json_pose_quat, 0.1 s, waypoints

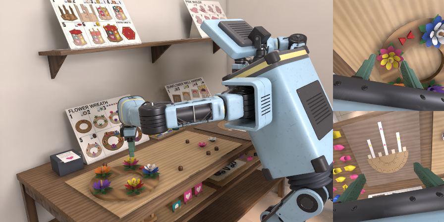R 424 -369 286, 0 0 -100, 0 100 0, 110. L 512 429 98, 0 0 -100, -72 70 0, 58. Base. Camera -467 1177 600, 68 -69 -26, -72 -69 -6
{"right": {"position": [0.424, -0.369, 0.286], "rotation": [0.001, 0.000, 1.000, 0.000], "gripper": 0.110}, "left": {"position": [0.512, 0.429, 0.098], "rotation": [0.002, -0.390, 0.921, 0.000], "gripper": 0.058}, "base": [0.000, 0.000, 0.000]}

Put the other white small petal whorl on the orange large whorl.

{"right": {"position": [0.424, -0.369, 0.285], "rotation": [0.000, 0.000, 1.000, 0.000]}, "left": {"position": [0.499, 0.363, 0.106], "rotation": [0.002, -0.396, 0.918, 0.002], "gripper": 0.059}, "base": [0.000, -0.001, 0.000]}
